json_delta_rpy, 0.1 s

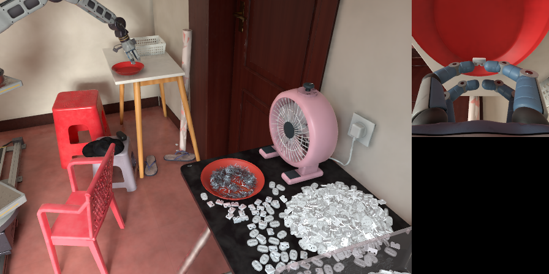R 1042 -290 52, 28 -20 -94, 58 81 0, 15, tips 18 -17 131, 18 14 130, -18 11 128, -18 -11 128. Base. Camera -454 -1587 760, 74 40 -54, 48 -88 1

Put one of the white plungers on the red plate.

{"arm": {"position": {"x": 0.1, "y": 0.1, "z": -8.4}, "grip": 0.00}}
